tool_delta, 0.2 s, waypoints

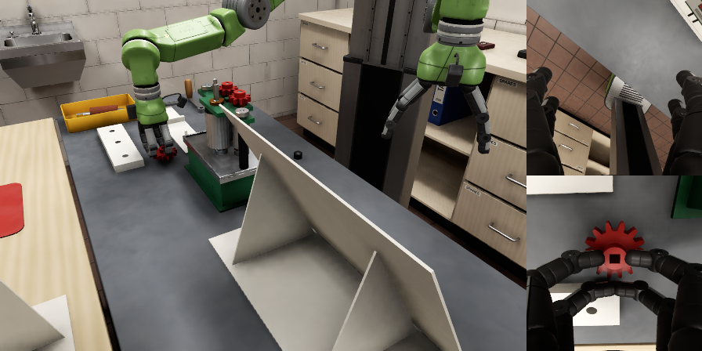R -272 470 882, 0 100 -1, 49 -1 -87, 17, tips 19 -16 131, 18 18 131, -18 5 130, -18 -5 131. L 284 286 598, 0 100 0, -93 0 37, 126, tips 18 74 147, 18 -74 147, -18 -74 147, -18 74 147. Base. Camera 1345, 0 52 85, 100 1 0

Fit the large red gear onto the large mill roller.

R498523461500500500485t500515491i500476486m500478485r500522484 L500500500
